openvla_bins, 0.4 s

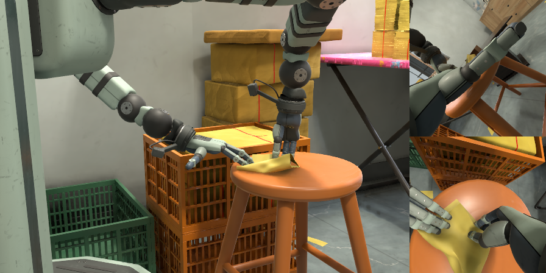R 162 54 1037, -29 91 -31, 26 38 89, 0, tips 14 37 103, 17 47 106, 2 45 105, -11 47 102. L 47 93 1042, 42 90 12, -88 38 28, 81, tips 103 -4 29, 18 -102 98, 3 -108 101, -12 -101 98. Camera 748, -2 -98 -22

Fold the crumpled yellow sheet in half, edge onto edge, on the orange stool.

128 128 128 128 128 128 41 127 121 129 128 128 128 132 129 128 128 128 128 128 128 128 128 128 128 255 128 128 128 128 128 128 128 128 128 128 128 128
